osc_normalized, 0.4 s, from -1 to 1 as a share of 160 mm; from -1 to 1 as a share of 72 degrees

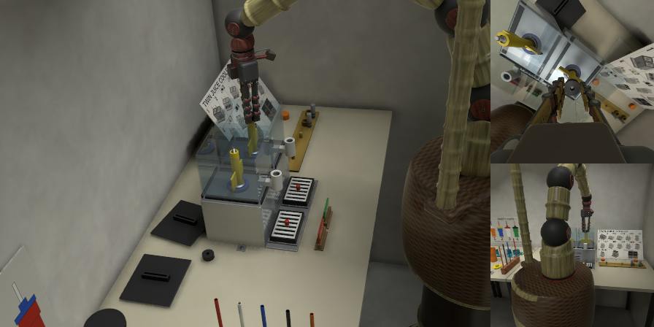R 584 327 299, 0 1 -100, 97 -23 0, 33. Base. Camera -666 1104 1164, 70 -42 -58, -57 -82 -10

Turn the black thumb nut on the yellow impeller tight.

[-0.002, 0.001, -0.002, -0.006, 0.003, -0.677, 0.59, 0.000, 0.000, 0.000]
